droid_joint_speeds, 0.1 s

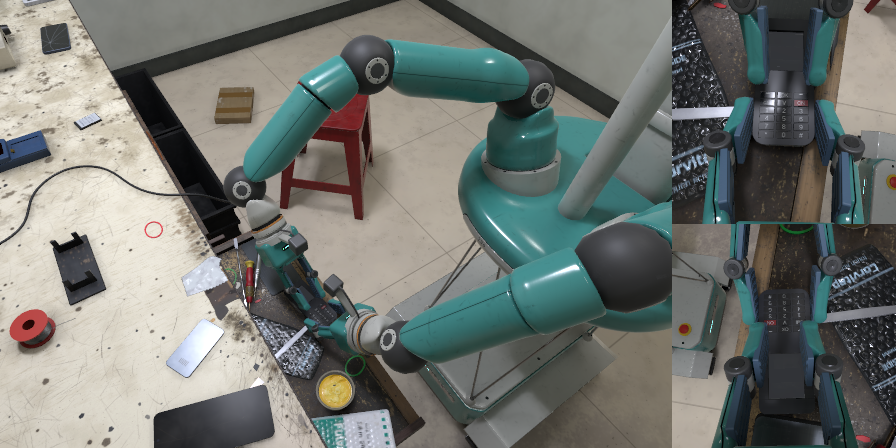R joints 12 62 65 23 67 58, 583 -142 723, -12 68 -73, 98 18 0, 25. L joints -11 66 84 60 29 56, 577 -103 700, 14 -73 -67, -98 -18 -1, 47. Torso joints 426. Camera 770 229 1451, -34 -52 -78, -84 54 1

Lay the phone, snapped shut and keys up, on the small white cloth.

[0.00, 0.00, 0.00, 0.00, 0.00, 0.00, 0.77, 0.00, 0.00, 0.00, 0.00, 0.00, 0.00, 0.55, 0.000]
